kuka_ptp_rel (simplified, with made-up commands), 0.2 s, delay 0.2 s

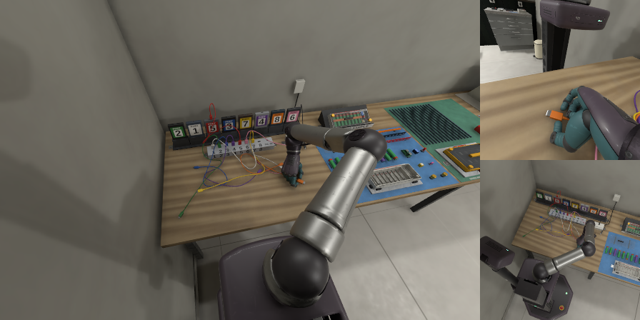R joints 49 78 47 71 -46 98 -122, 415 -217 -4, -32 -34 -88, -73 69 0, 13, tips 18 28 106, 17 67 107, 7 44 75, -10 40 66, -22 39 60. Torso joints 682. Base. Camera 16 137 760, 60 -12 -79, -19 -98 0

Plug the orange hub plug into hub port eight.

PTP_REL {A1 -0.07, A2 0.15, A3 -0.07, A4 -0.15, A5 -0.04, A6 -0.04, A7 -0.05}
GRIP(4.2)
SET_index({index_x -0.2, index_y -3.7, index_z 0.1})
